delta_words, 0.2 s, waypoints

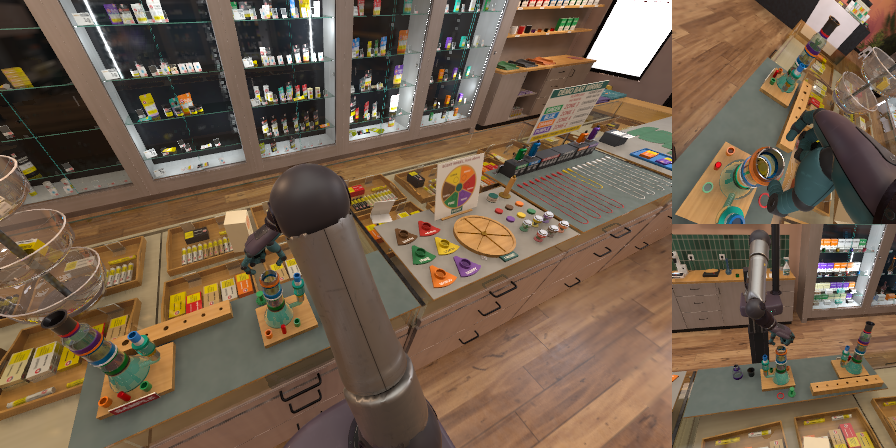R -196 595 478, 6 100 -7, -91 3 -40, 38, tips 15 11 114, 15 83 115, 6 44 72, -10 40 64, -22 40 57. Base. Camera 866, 0 66 75, 100 0 0

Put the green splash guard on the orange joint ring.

R up 1 near 1 tipaway 0 open 9t501492507i502511508m499501523r500500502l500499502 B500499500
